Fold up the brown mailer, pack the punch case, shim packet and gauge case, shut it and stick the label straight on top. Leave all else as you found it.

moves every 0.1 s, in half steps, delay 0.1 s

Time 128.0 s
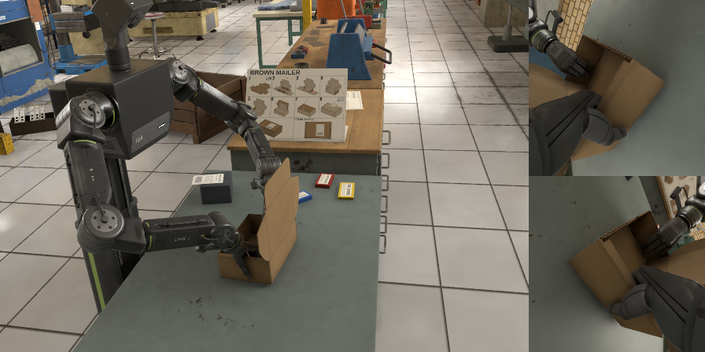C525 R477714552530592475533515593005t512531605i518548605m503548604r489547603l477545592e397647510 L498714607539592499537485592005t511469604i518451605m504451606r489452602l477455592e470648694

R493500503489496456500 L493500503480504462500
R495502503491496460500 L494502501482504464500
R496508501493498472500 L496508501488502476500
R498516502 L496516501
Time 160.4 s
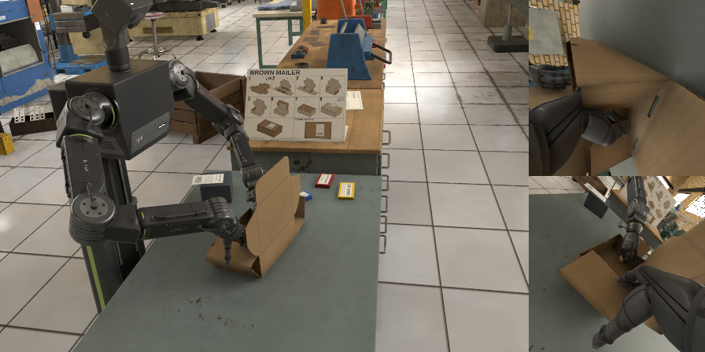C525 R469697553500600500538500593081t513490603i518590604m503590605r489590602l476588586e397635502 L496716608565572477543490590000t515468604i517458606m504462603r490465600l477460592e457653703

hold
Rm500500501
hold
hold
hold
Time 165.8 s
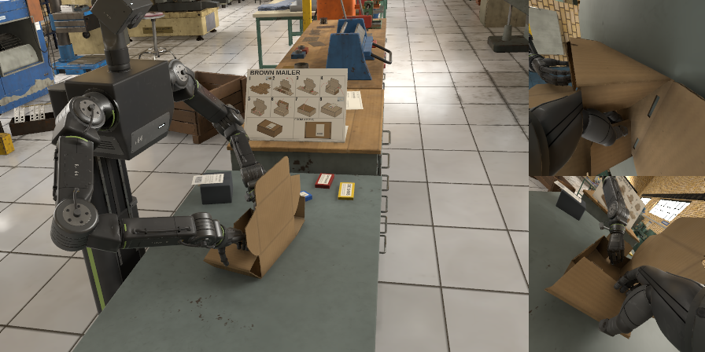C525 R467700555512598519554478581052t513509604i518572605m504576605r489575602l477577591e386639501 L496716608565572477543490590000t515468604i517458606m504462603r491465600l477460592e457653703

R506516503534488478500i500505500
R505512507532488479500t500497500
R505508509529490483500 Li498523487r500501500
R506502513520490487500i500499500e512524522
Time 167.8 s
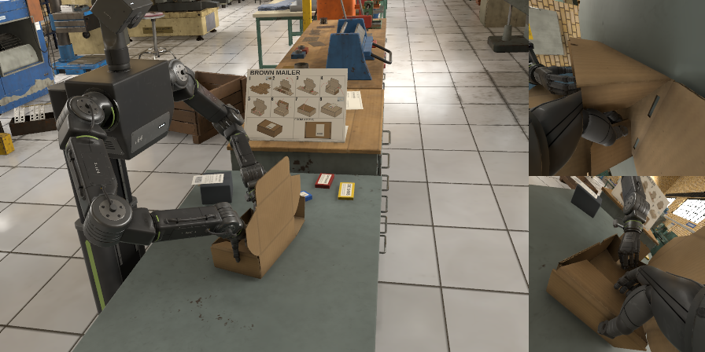C525 R473705567503600505542494590058t512503604i518574605m504574605r489575602l477576591e404640507 L496716608565572476543490589000t515468604i517458605m504462603r490466600l477460592e457653703

hold
hold
Rt501504500i499501500
R500504500498498502500t500499500i500495500m500495501r500495500l500493501
R498510498493496505500t500498500
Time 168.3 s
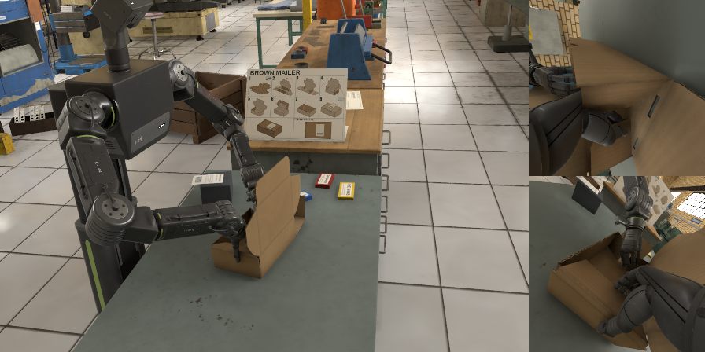C525 R473705567502600503543497590058t512504605i518574605m504574605r489575602l477576591e405640507 L496716608565572476543490589000t515468604i517458605m504462603r490466600l477460592e457653703

R499514496487496506500m500495500
R499516496485494505500i500495500m500500499r500495500l499497500
R499518494483494507500t500505500i500498500m500498499r500495500
R498520489480494509500t501508500i500497500
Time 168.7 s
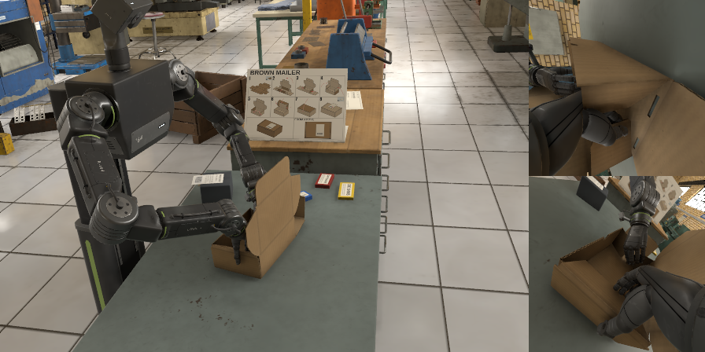C525 R473707566499600497540503591056t512502605i518570605m504571605r489569602l477569592e407639508 L496716608565572476543490590000t515468604i517458605m504462603r490466601l477460592e457653703

R495524485480496509500 Lr501503498
R489530482483498507500t500504500
R489534480485498507500
R490540478486498508500
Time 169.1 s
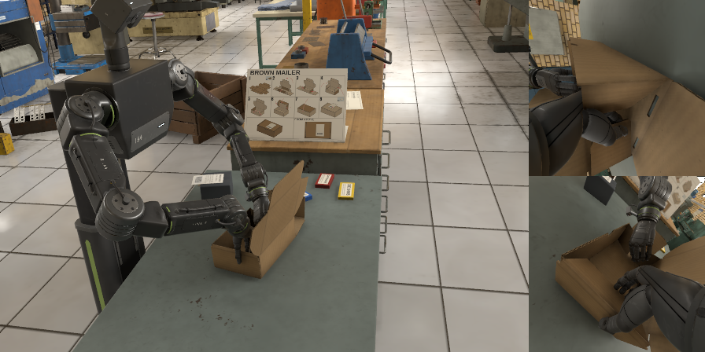C525 R473708566496599489538512592051t513509605i518572605m504572604r490567602l476568592e410639510 L496716608565572476543490590000t515468604i517458605m504462603r491466600l477460592e458653703

R491540480489496506500r500499500
R493538483
R491534482491500505500r500499500
hold
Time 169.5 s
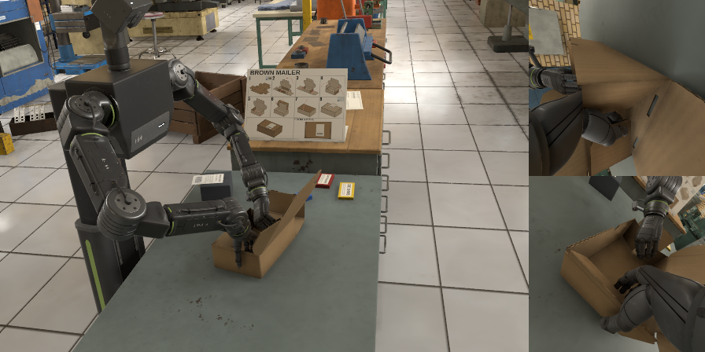C525 R473711564495599485536516592051t513509605i518573605m504573604r489568602l476568592e411639510 L496716608565572476543490590000t515468604i517458605m504462603r491465600l477460592e458653703

Rt500504500i500493500m500495501r500499500l500496500
Rm500495500l500495500
Rt500505499i500493499m500495500l500495500
Rt500505499i500493499m500495499r500499500l500495500
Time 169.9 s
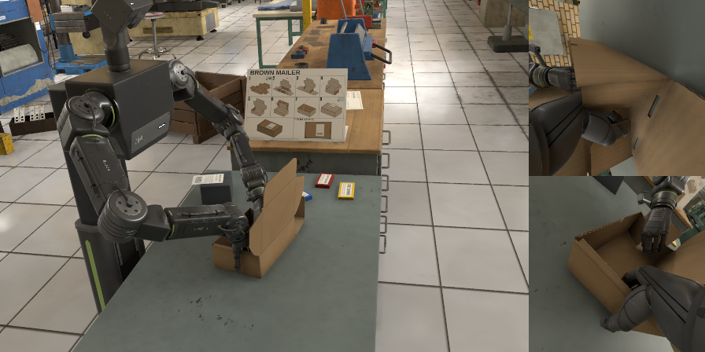C525 R472714562493598482536519591042t513512605i518566606m504567605r489566602l476565592e411640511 L496716608565572476543490589000t515468604i517458605m504462603r491466600l477460592e457653703

Rt499500500i499500500m500500501r500501500l500504500
Rt500498500r500501500
L498500500500500500500
Rt500499500i500501500m500501500
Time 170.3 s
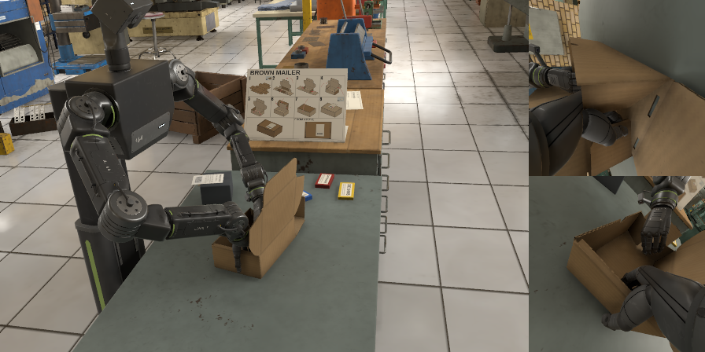C525 R472714562493598482536519591038t513514604i517565605m504565606r489566602l476565592e411640511 L496716608565572476543490589000t515468604i517458605m504462603r491466600l477460592e457653703

hold
hold
Ri501499500 L498500500
Rt501504500i500501500m500495500r500495500l500495500
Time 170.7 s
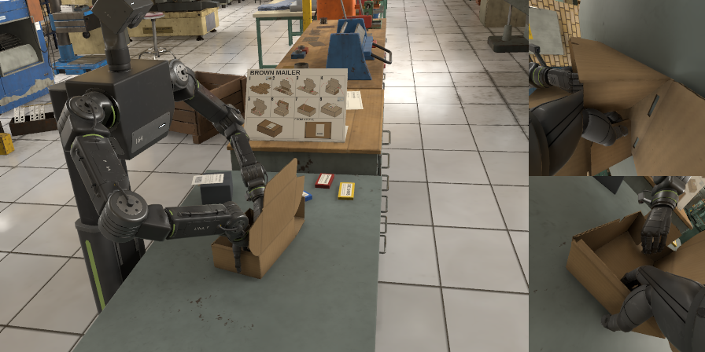C525 R472714562493598482536519591041t513513604i517567605m504566606r489566602l476567592e411640511 L496716608565573477544490589000t515468604i517458605m504462603r491466600l477460592e457653703

Rt502517500i500501500m499492502r499491501l500488500
Rt501518500i500490500m498493502r499491501l500488500
Rt501517499i502493501m498493501r500491500
Rt501509499i501493501m499492500r501492499
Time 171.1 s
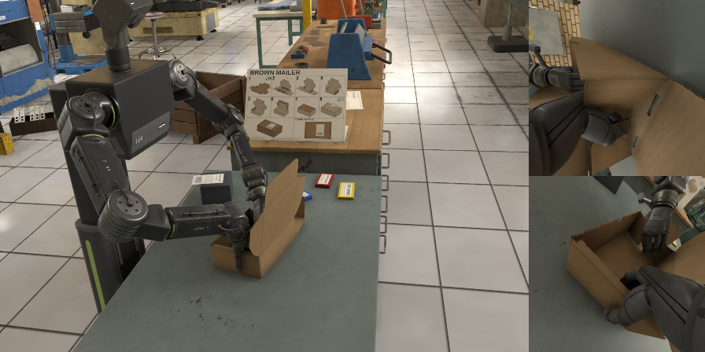C525 R472714562493598482536519591025t514525605i518565606m503561608r489559603l476557592e411640511 L496715608565572477544490589000t515468604i517458605m504462603r491465600l477460592e457653703

Rt501514497i501493500m500490499r501494499
Rt501520494i500491499r501493499
Rt502525491i499490499r501492498
Rt501525489i499490498r500497499
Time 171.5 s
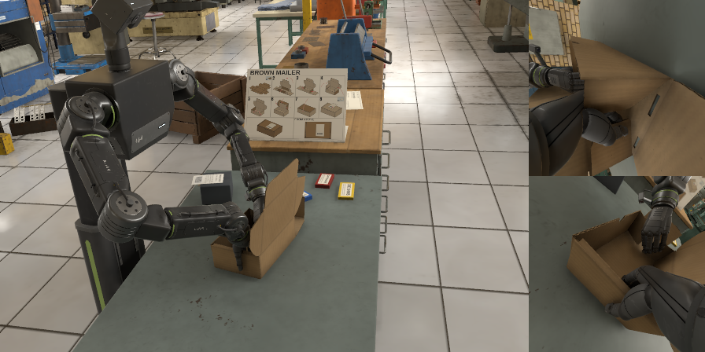C525 R472714562493598482536519591010t514532605i519555606m502553608r490551602l476554592e411640511 L496715608565572477544490589000t515468604i517458605m504462603r491466600l477460592e458653703

Rt500521491i498490498
Rt499518492i498488497r500499499
hold
Rt496500499r500501500
Rt496500498
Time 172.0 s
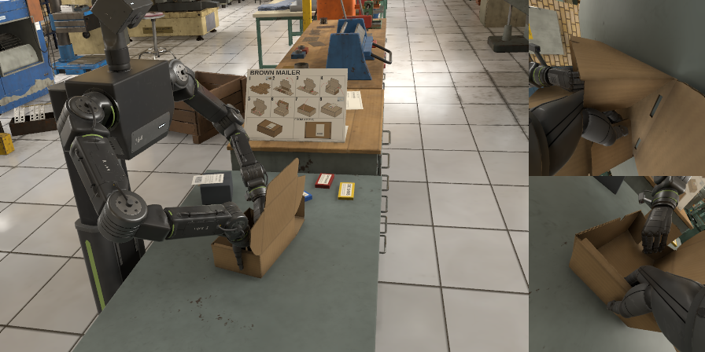C525 R472714562493598482536519591005t513535605i517552607m502552608r490550602l476554592e411640511 L496715608565572477543490590000t515469604i517458605m504462603r491466600l477460592e457653703

Rr500501501
Rt498506496m500498499
Rt499510496m500499500
R499498494500498500500t500514495
R500498488 L498502500498504498500
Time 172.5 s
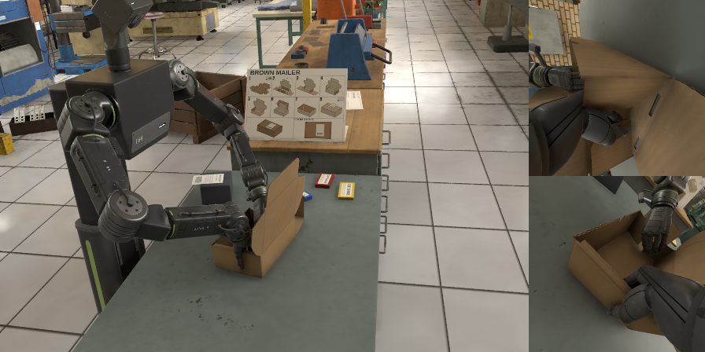C525 R472714563493598482536519591006t511530604i517549606m502550607r489551603l476554592e411640511 L496715608565572477543490590000t515468604i517458605m504462603r491466600l477460592e457653703

R502498478500496500500 L498502500498506498500
R503500470500494500500 L500502500498506498500
R502500464500492500500r500499499 L500504502498506500500t501469484r501504497
R502500464500492500500t500510496 L500504502498506498500
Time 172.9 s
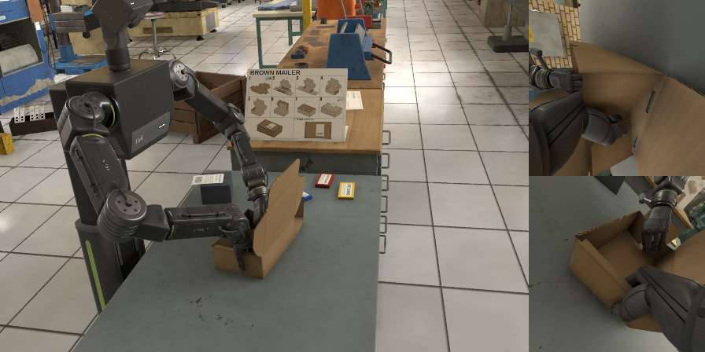C525 R472714559494598482534519592006t511533603i517552606m502552608r489551603l476554592e410639510 L496715607565572475545490589000t515468604i517458605m504462603r491465600l477460592e458652703

R502500468i500489496m500497499 L500506502
R500500476498494500500 L500508502498502498500
R499500484t499509497 Lt502468483i498521489r502507496
Rr500499500 L499510504
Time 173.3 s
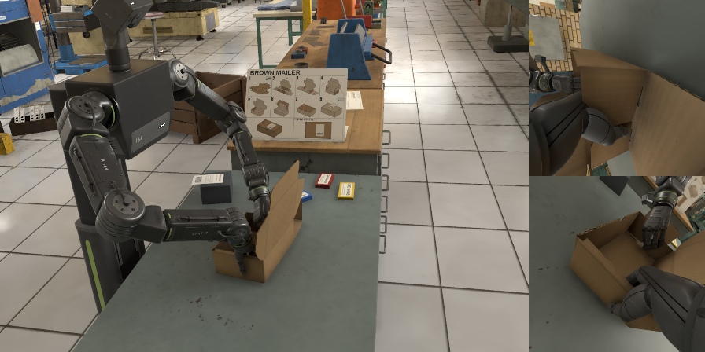C525 R473714555495598482530518594006t512534603i517553606m501552608r489551602l476554592e410639509 L496715607564573474548490587000t515469604i517459605m504462603r490464601l477460592e460651703

hold
L500512502
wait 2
L500506502497502495500t503469484i498516492m500505498r500501499
L499502504t501486495i499507497m500502499r500501500
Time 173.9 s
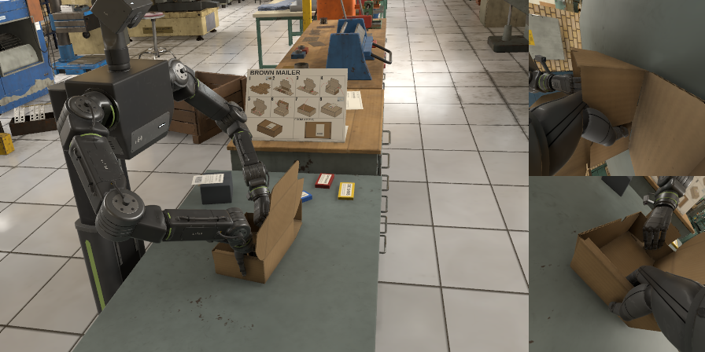C525 R473714554495598482529519594006t511535603i517554607m501553608r489551602l476554592e410639509 L496715607563573474548490587000t515470604i517460605m504462603r490464601l477460592e461650703

L497498506t500501500i500499500m501500500r501500500
L493494507m501499499r500500499l500499500
L488492508t500501500i500499500m500499499r500499500l500497500
L486490510t500501499i500498500m500498499r500498500l500496500
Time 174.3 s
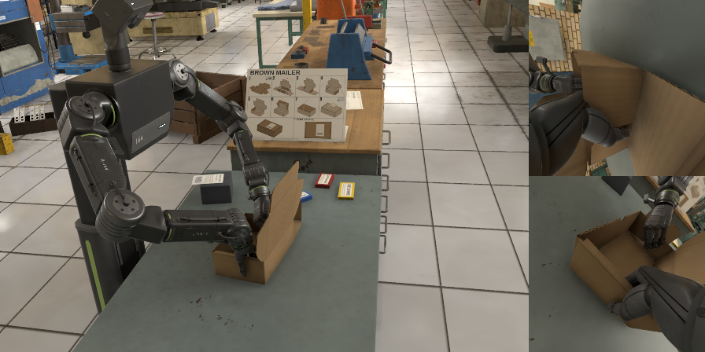C525 R473714553495598482529519594006t511534604i517552606m501552608r489551602l476554592e410638509 L496715608564573474548490587001t515473605i517459605m504460603r490463602l477460592e460650704

L490496508t500503499i500495500m500495500r500496500l499495500
Ri500490497 L499502504t499505500i500489501m500490502r500489500l500489500
L506508499t498505500i500491500m500491502r500491500l500489500
Rt500511496 L509512495t497503500i500494500m500493502r500492500l500495500
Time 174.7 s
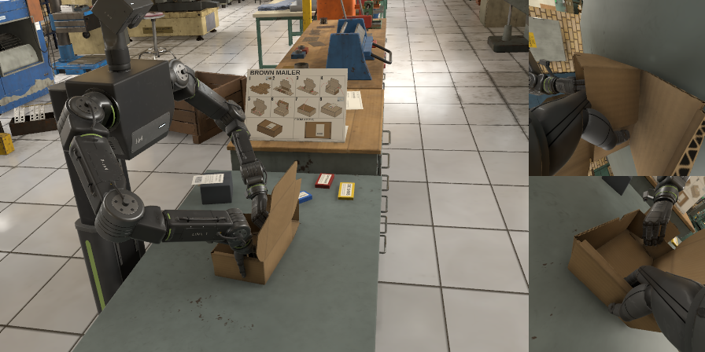C525 R473714553495598482529519594006t511533604i517551606m501551608r489550602l476554592e410638509 L494714609564572473548490587012t514476604i517451605m503453604r490455601l477451592e459650705

L511512496r500494501l500497500
L511512496t498500500
L511512498
L508512499t499499500
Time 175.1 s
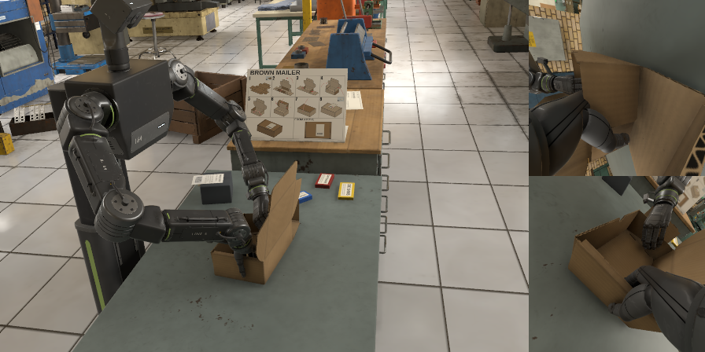C525 R473714553495598482529519594006t511533604i517551606m501551608r489550602l476554592e410638509 L495715608564572473548490587018t512479604i517448605m503448605r490448602l477446592e460650704

Lt500498500
L504508501498502498500
R500500500 Lt500498500
Lt500498500
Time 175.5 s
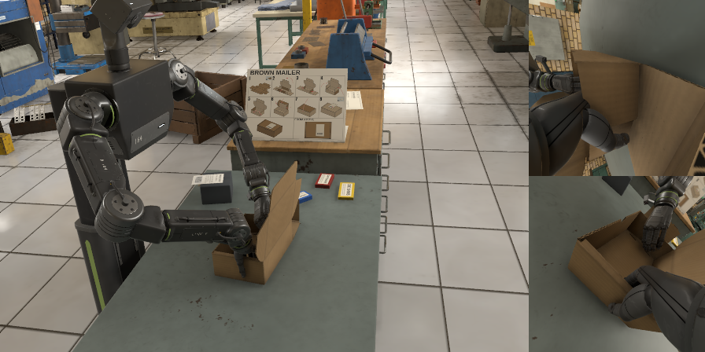C525 R473714553495598482529519594006t511533604i517551606m501551608r489550602l476554592e410638509 L496716608564572473548490587017t512478604i517448605m503448605r490447602l477446592e461650703

Lt500498500
Rt502500500i501496499m502494497r500497500l500496500 Lt500499500i500502500m500503500r500503500l500503500
R500502502496502487500t502506498i501493498m502492497r500491500l500490500 L502508502498500498500i500504500m500505500r499505500l500505500
R499504506494502475500t502512496i500490497m502491497r500492500l500490500 L504508501i500504500m500505500r499506500l500505500
R497504506492500462500t501515494r501497499 L502508500498498498500i500505500m500505500r500506500l500505500
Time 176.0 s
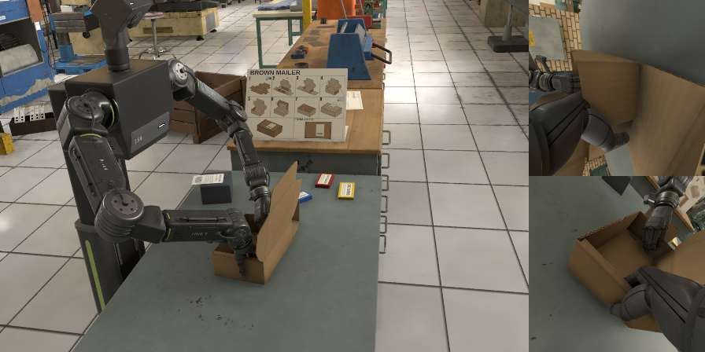C525 R473714553497598481530519594006t513532604i518551606m502550607r489548603l476550592e409638509 L496716608564573474548490587014t512477604i517449605m503451605r490450603l477448592e461650703

R495500503493500458500t501516494m501494497r501495498 Li500505500m500505500r500506500l500505500
R496498501491498456500 Li500505500m500505500l500505500
R496498501491498456500t501515494r500497498l501498499 L502506502497500495500t500498500m500501500r500504499l500504500
R496500501489498456500i500493498m500495498r501496498l502498499 Lt501493499i500501499m500500499r500503499l500504500
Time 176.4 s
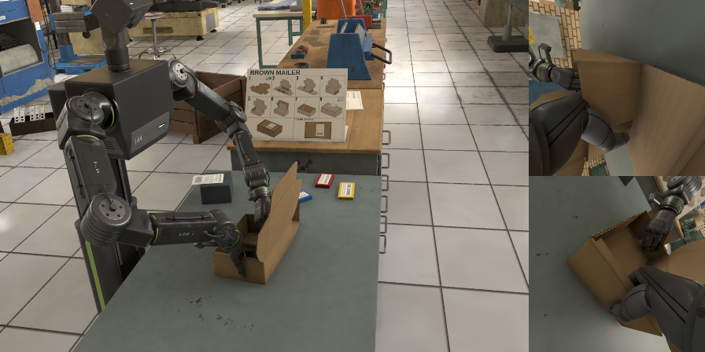C525 R474714554520595476534516593005t512531604i517549606m503548607r489547603l476544592e402639506 L496716608564573475547490588008t512477605i517455605m503457605r489457603l477455592e460651703

R495500503489498456500 Lt501488497i500503498m500501499r500502500
R495500503489498458500 L502508500t502485495i500505497m500502498
R496502501490498462500 Lt501488496
R496508499493498472500 Lt501489497i499506498m500503499r500502500l500502500
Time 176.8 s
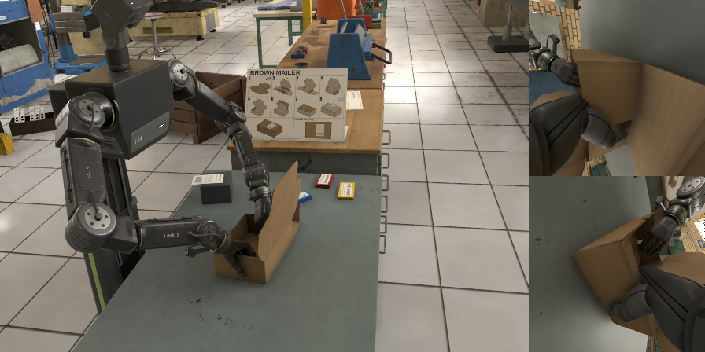C525 R474714554544585471536513592005t512531604i518548606m503548607r489547603l477545592e392644506 L497716608564573475546490588000t513470603i517457604m503458604r489459602l477458592e460651703

R498514500
R500518500 Li499507497
R500522500t500516494i499494498m500497499 Lm501503499r501504498
R500526500
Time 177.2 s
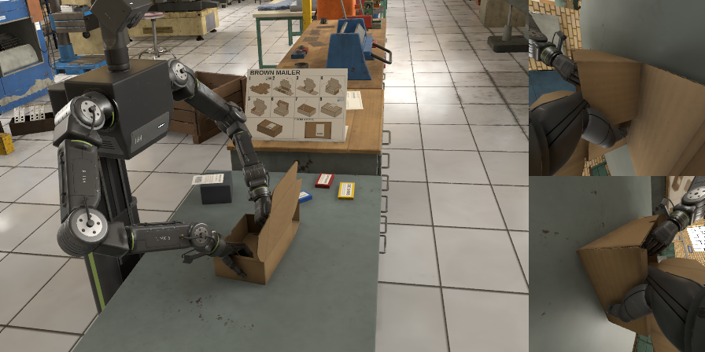C525 R474715554553579469537511592005t513530604i518547605m503547606r490546603l477544592e388647508 L497716608564573475546490588000t513470603i517458604m503459604r489460603l477460592e460651703

R500530498t502517494i500493497m500494497l500499500 L502508502i500506498r501503499
hold
R501528496 L502508502498500498500
hold
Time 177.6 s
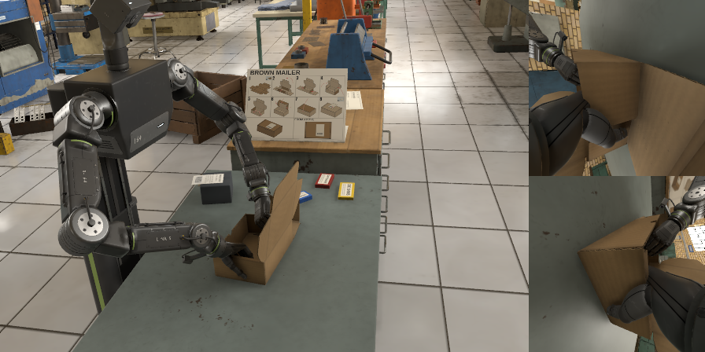C525 R474716554552580469537511592005t511529605i518546605m503546606r490545602l477543592e388647508 L497716608564572474546490588000t513470604i517458604m504459604r489461603l477460592e460651703

hold
R501522496t502514496i499496498m501497498
R501518496497498493500t501505499i500499500m500499500r500499500
R501512496t500499500i500501500m500501500r500501500l500501500
R501506496t500499500m500501500r500502500
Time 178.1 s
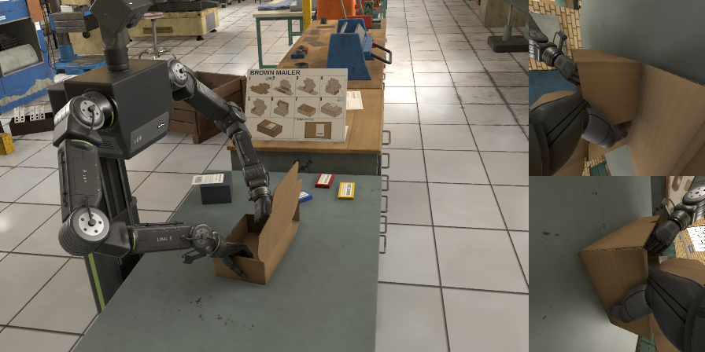C525 R474716554552580470537511592006t511528605i518547605m503546606r490545603l477543592e389647507 L497716608564573475546490588000t513470604i517458604m504459604r489461603l477460592e460651703

R501500496t500499500i500502500m500502500r500503500l500503500
R500494498t500498500i500502500m500503500r500503500l500503500
R500490498t500495500i500506500m500507500r500507500l500507500
R500488498t501493499i500509500m500509499r500507500l501510500
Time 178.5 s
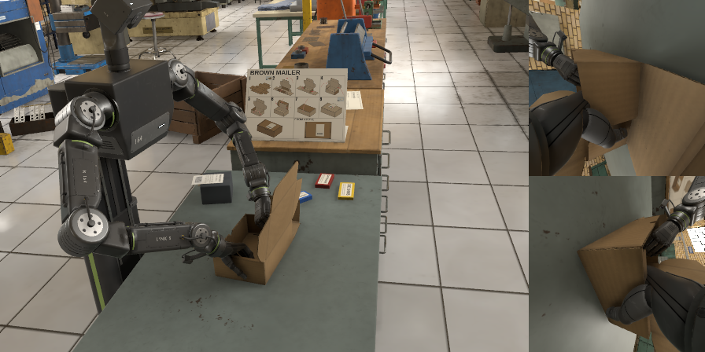C525 R474715554553579469536511592012t511525605i518550605m503549606r490548602l477546592e388647507 L497716608564573475546490588000t513470604i517458604m504459604r489461603l477460592e460651703

R500490500t502493499i500507500r500508500l500511500
Rt502498500l500508500
Rt501501500m501501500l500505500
hold
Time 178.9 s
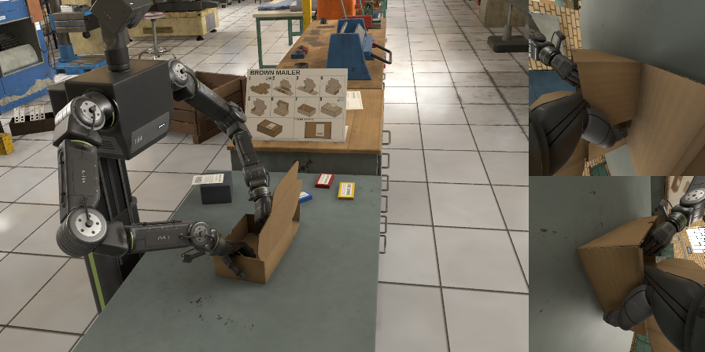C525 R474713554554578469537511592026t512519604i518557605m503557605r490557602l477558592e387646507 L497716608564573475546490588000t513470604i517458604m504459604r489461603l477460592e460651703

Rt500502500
hold
hold
R498500500
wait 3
R500506502t500505500i500496500m500496500r500494500l500495500 Lt500494498i500503499m500501499r500501499
R500510502 Lt501500500i500501500m500501500r500501500
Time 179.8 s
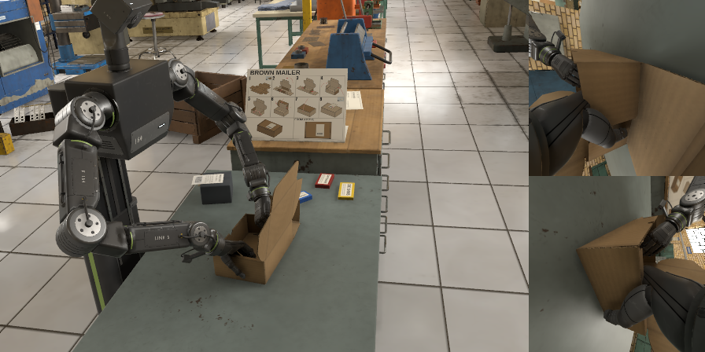C525 R474713554555578469537511592023t512521605i518557605m504557605r490557602l477559592e387646507 L497716608564573475546490588000t513470604i517458604m504459604r489461603l477460592e460651703

R500514502t500505500i500496500m500496500r500494500l500495500 L502506502t500501500i500499500m500499500r500499500l500499500
R500514502t500505500i500496500m500496500r500494500l500494500 L502504502t500501500i500498500m500498500r500498500l500498500
R498516502t500504500i500496500m500496500r500494500l500494500 L502500502t500501500i500497500m500497500r500496500l500497500
R498516500t500501500i500496500m500496500r500494500l500494500 L502496502498502498500t500502500i500497500m500496500l500496500
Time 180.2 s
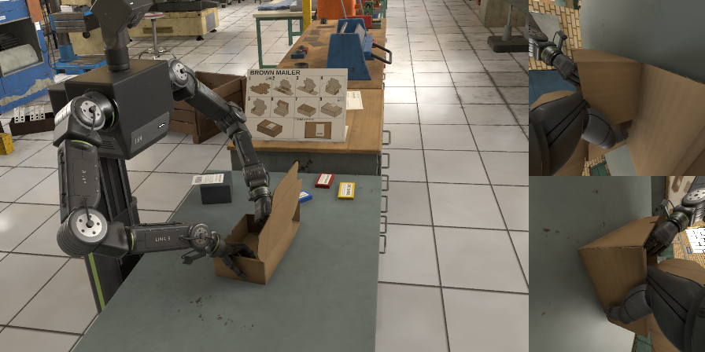C525 R474715554554578470536511592011t512528605i518551605m504551605r490548603l477551592e387647507 L497716608564573475546490588003t513473604i517457605m504457604r489459603l477459592e460651703

Rt500499500i500496500m500495500r500494499l500494500 L502484502501502504500t500509500i500488500m500488500r500486501l500490500
Ri500496500m500495500r500499499l500495500 L502470500504500513500t499517500i500484501m500485501r499480500l499481500
R500512498498500498500i500495500m500495500 L502448498508500524500t500520500i501481501m500482501r500480499l500476500
R499512496i500495500m500495500 L503432496511500530500t500519500i501480500m500483501r501482499l499479500
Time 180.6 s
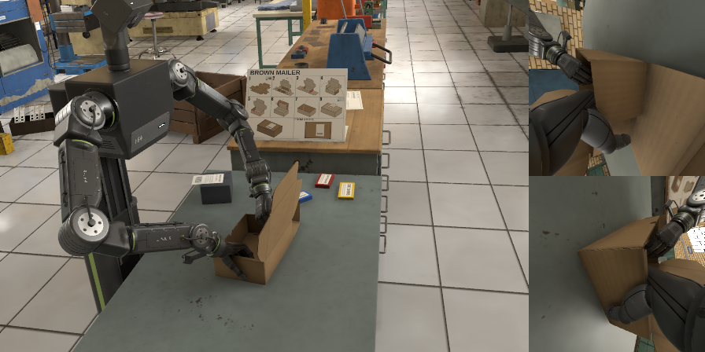C525 R474715555553579470536511593008t512526605i518547605m504546605r489545602l476545592e388647507 L497712608560576476546491588027t513484604i517444605m504445605r489443603l476445592e462649703

Rt501504499i499499500m500500499l501498499 L503418496512502535500t500517500i501480500m500481500r501481499l500480498
Rt502515495i499495497m500498498r500499500 L504414503512500535500t500515500i500480500m500481501r501482500l500483496
Rt503525490i499489494m500495496r500498499 L504422533513496531500t500513499i500486500m500479500r500483500l501487495
Rt504530486i499485493m500492496r500497499 L508434568512492524500i500492499
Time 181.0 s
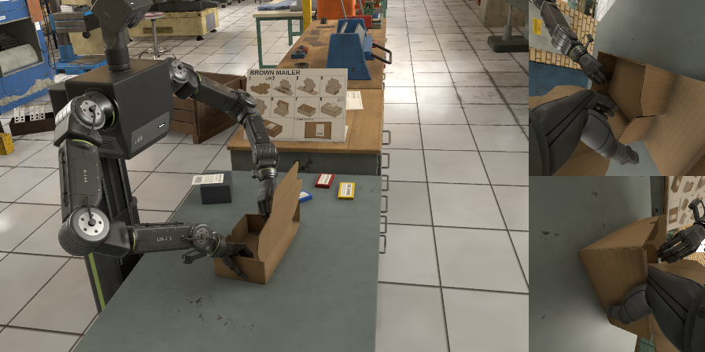C525 R474715555553580470536511593006t512528604i518546605m503546605r490545602l477543591e388646507 L497699609544588482548494588074t513506604i518418606m504421606r490420603l476419590e470640704

L514444598513488520500t500503499i500495499r500493499l500494497
L519450611511486520500r500496499
L525456616511486520500
L531464617511486520500
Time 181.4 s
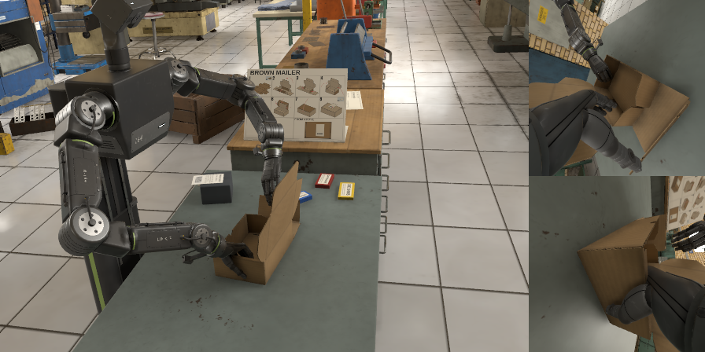C525 R474715555553579470536511593004t513529604i521545605m502545605r489544602l477543591e388647507 L500689626534594491542493590081t513510603i518411604m504410606r489411602l476412586e470628713

Rr501497499 L539482616513486518500
L546502611513486518500
L542542586513486518500
L533580558513486518500
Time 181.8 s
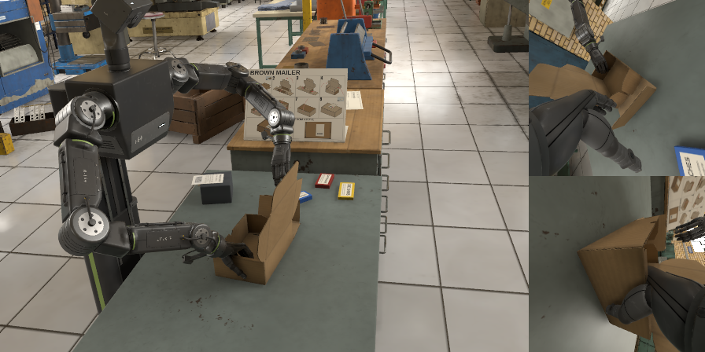C525 R474715554553579470536511593004t513529604i521545605m502545605r490544602l477543591e388647507 L506688646523597500535491593081t513510603i518411604m504410606r489410602l476412586e465619722

L516602525513488518500
L506604503513486518500
L497590491511486518500
L496570487511488516500
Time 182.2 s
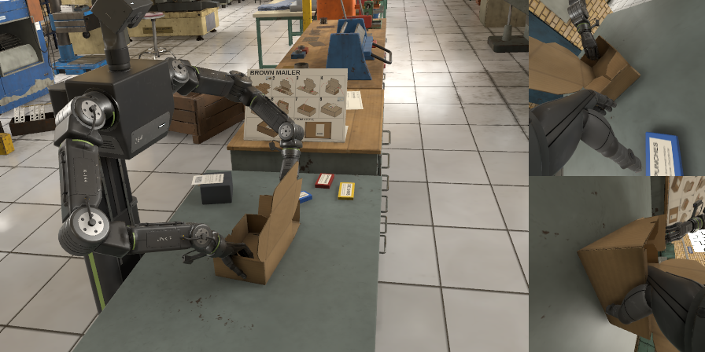C525 R474715555553579470536511593004t513529604i521545605m502545605r490544602l477543591e388647507 L509705651511599508529489595081t513510603i518411604m504410606r489410602l476412586e467626717

L496542489508492510500
L497518493
L498504498502498500500
hold
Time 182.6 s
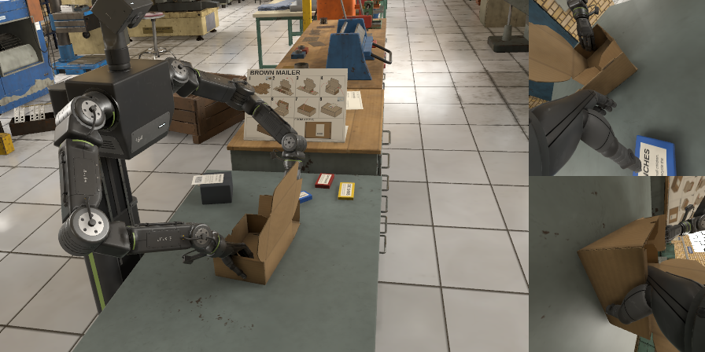C525 R474715555553579470536511593004t513529604i521545605m502545605r490544602l477543591e388647507 L509712650504599513525486596081t513510603i518411604m504410606r489410602l476412586e469631712

hold
hold
hold
L498498498
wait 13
L497502491t500498501i500502501m500501500r500501500
L486512465502500500500t500489501i500510501m500506499r500507500l500504502
L474522437t500485501i500515501m500512500r500513500l500509504
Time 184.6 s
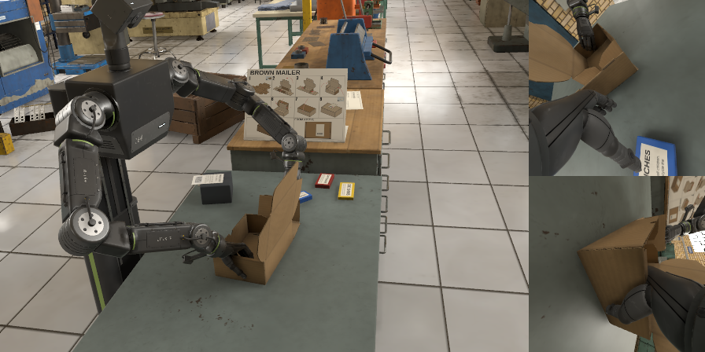C525 R474715555553579470536511593004t513529604i521545605m502545605r490544602l477543591e388647507 L508713648504599513525486596081t513507604i518414605m504412605r489412602l476413586e469632711

L474514437489500502500m500512500r500513500
L482500454473500505500t500496500i500504500m500505500r500506500l500505502
L486486473460500509500t500499500i500501500m500505500r500503500l500504502
L489482480456500511500
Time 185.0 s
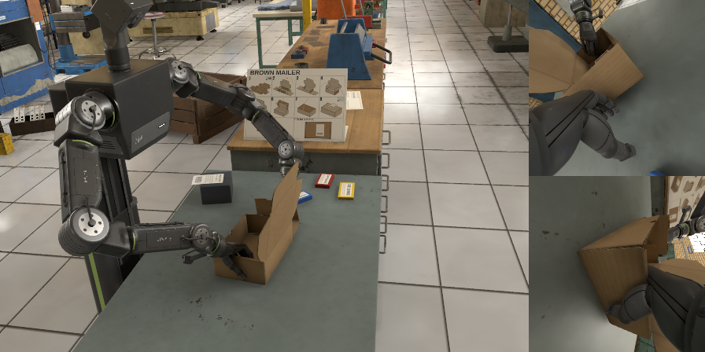C525 R474715554553579470536511593004t513529604i521545605m502545605r490544602l477543591e388647507 L505714640502600505525495597059t513496604i518425605m503424605r490424602l476421590e470636708

L490478478456500511500m500502500l500501501e485514505
L490478474456500511500l501501501
L489480470458500511500
L487484467455500513500m500499500
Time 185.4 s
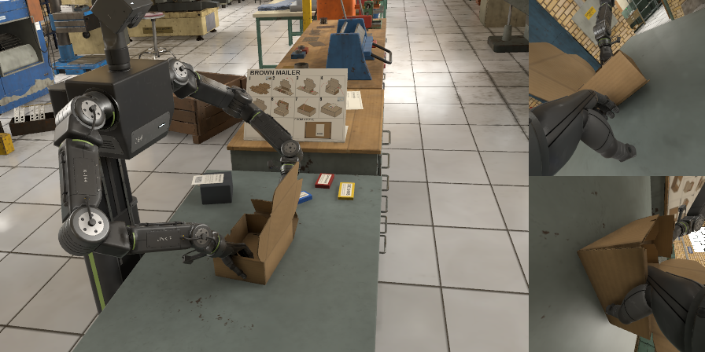C525 R474715555553579470536511593004t513529604i521545605m502545605r490544602l477543591e388647507 L503710635495597477525523594057t513496604i518426605m503428605r490425602l477423591e466638710

L487486467455500513500m500498500
L486488465456500511500
L488490465456498511500
L488494465458498511500
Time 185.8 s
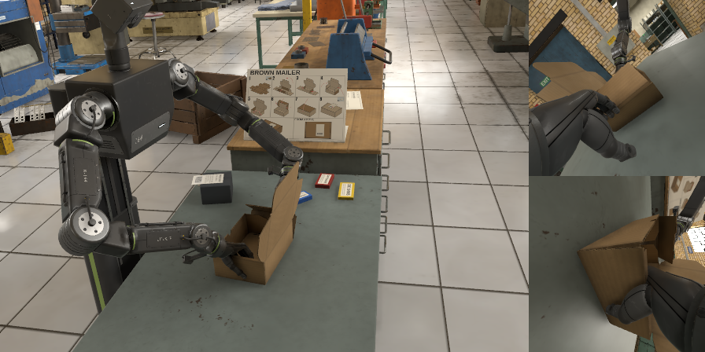C525 R474715554553579470536511593004t513529604i521545605m502545605r490544602l477543591e388647507 L501707628488587452522549584057t513496604i517427605m503426605r490425602l477424591e463645707

L486496465458500511500
L486496465458500511500i500498500
L484492463466500508500i500497500e492532462
L484490463477500506500
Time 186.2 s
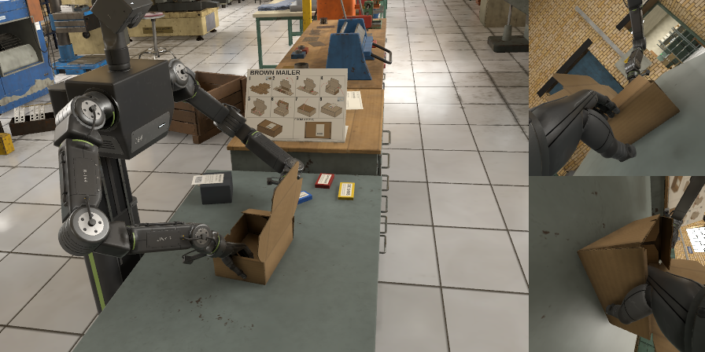C525 R474715554553579470536511593004t513529604i521545605m502545605r490544602l477543591e388647507 L498706622483570431518571568057t513496604i517428605m503426605r490425602l477424591e460653701

L484488465496500501500
L487488469511500498500
L489488472523504494500i500501500e504490515
L491488472532506491500
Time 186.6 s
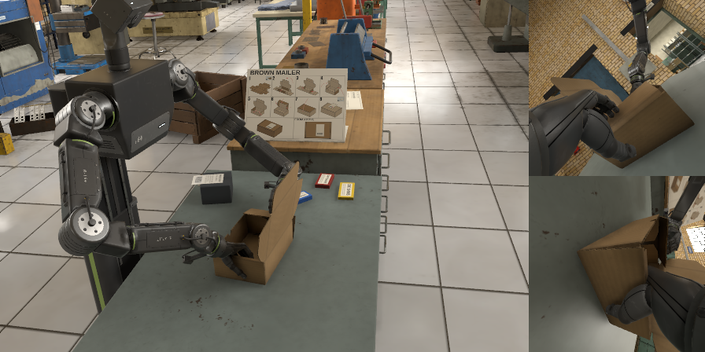C525 R474715554553579470536511593004t513529604i521545605m502545605r490544602l477543591e388647507 L496704616482569430517573567058t513496604i517425605m503426605r490425602l477424591e459655698

L493488472537508488500
L492486474537508488500
L492488476534508490500t500499500
L492490476530508491500
